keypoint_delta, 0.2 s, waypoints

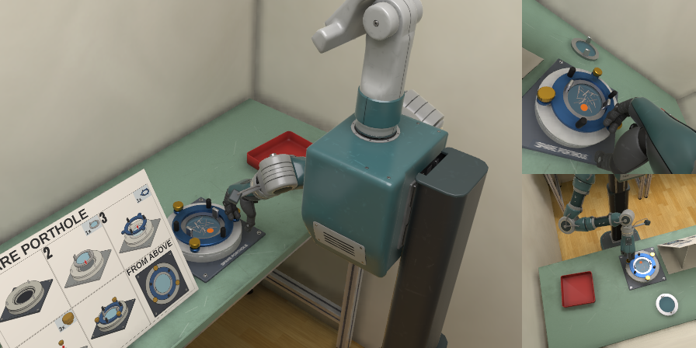R -14 1042 1217, -1 100 1, -62 -1 78, 37, tips 15 19 124, 23 74 125, 8 68 123, -10 40 66, -21 39 59. Base. Camera 1112, 2 60 80, 100 -3 0

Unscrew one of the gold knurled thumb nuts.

R521501523502500497498500505t500500500i500501501m498504502r500500501l500500501 B500500499
